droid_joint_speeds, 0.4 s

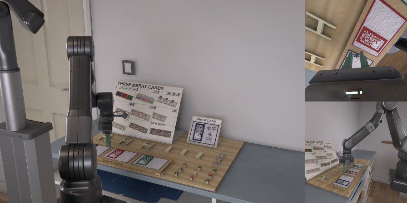R joints -31 45 88 0 48 88, 522 202 54, 0 0 -100, -84 -55 0, 21. Torso joints 486. Base. Camera -761 -711 756, 85 44 -30, 46 -89 -2

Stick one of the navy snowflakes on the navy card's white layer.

[-0.18, 0.12, -0.17, -0.01, 0.06, 0.28, 0.82, 0.000, 0.000, 0.000, 0.000]
